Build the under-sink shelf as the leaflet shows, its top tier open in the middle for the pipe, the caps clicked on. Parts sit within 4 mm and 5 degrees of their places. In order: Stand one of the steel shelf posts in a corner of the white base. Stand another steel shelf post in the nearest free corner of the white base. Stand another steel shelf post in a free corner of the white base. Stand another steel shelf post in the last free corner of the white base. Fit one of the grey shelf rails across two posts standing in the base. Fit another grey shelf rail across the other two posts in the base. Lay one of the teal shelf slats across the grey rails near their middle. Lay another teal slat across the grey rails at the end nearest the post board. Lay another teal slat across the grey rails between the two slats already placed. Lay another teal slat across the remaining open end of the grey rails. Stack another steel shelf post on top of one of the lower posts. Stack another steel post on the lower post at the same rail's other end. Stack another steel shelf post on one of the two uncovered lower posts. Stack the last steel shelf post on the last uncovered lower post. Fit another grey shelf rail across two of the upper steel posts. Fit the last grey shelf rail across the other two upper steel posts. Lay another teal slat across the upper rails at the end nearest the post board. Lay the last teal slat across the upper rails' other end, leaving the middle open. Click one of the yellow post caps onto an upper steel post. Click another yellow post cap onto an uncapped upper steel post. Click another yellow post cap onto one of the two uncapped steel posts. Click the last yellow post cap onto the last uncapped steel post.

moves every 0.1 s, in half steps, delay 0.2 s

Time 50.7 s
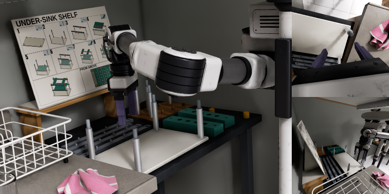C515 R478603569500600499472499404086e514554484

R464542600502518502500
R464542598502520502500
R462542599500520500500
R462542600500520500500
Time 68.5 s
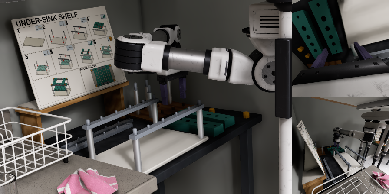C515 R518614647499600500432499427083e487555560

R581530558500504498500
R580534556
R565538545500502500500
R546536531
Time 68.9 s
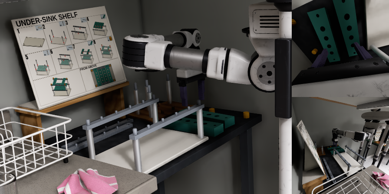C515 R535620660500600500430500429083e491557578

R524526518502502500500
hold
R500502502
hold
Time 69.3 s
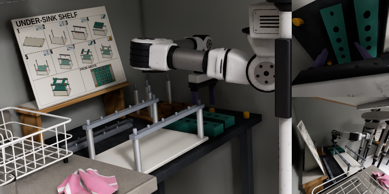C515 R544627666499600501429500430083e495561589

hold
R500516500e498518500
R500532500e498522500
R500536498e500522504
R500526500e500512502
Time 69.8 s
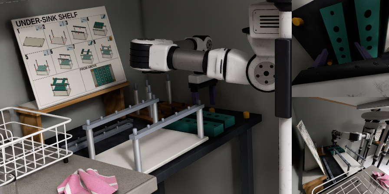C515 R544628666499600501429500430083e495562589

R502514500
hold
hold
hold
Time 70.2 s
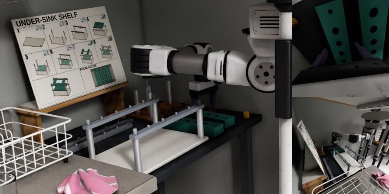C515 R544634666499600501429500430083e495565590

R498500500498500500460
R498500500498500500460
R500500500500500500460
hold
R500500500500500500460
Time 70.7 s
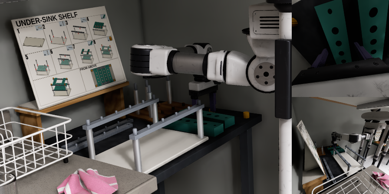C515 R543634666499600500429500430080e495565590

R500500500500500500460
R500500500500500500490
R500500500500500500490
R500496500500500500490
R500488500
R500462500
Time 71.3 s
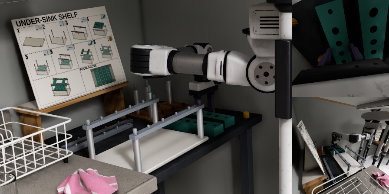C515 R544634666499600500429500430057e495565590

R498426500
R493400495
R484392484
R472402467500498500500
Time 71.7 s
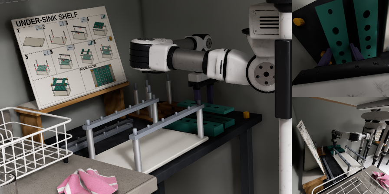C515 R543623666499600501429500430057e495561589

R456420446
R442444428498498500500
R433468417498496500500
R428486413
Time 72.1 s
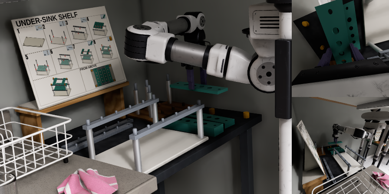C515 R536604657499600501429500429057e493551580

R428494411500496500500
R428496411
R428496411500496500500
R426496411
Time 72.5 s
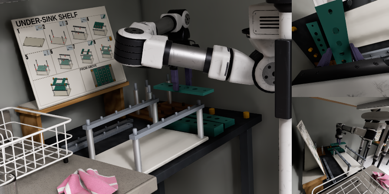C515 R521601638499600501431500427057e488550557

R426496411498496500500
R428496411
R428496411500496500500
R428496411
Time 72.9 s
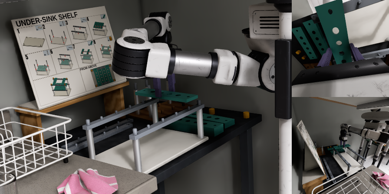C515 R506600619500600500433500426057e488553533

R428498411498496500500
R438506422
R454516443
R472518465
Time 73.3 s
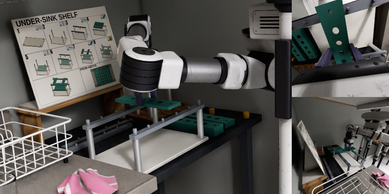C515 R491599600500600500435500424057e493557513

R486512485500498500500
R496504496
R498500498
hold
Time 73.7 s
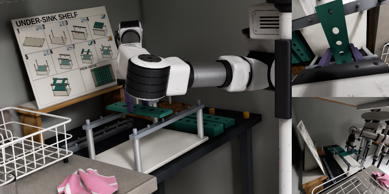C515 R485602593500600500435500424057e497560505

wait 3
R500502500
R500508500
R500510502
R500510502
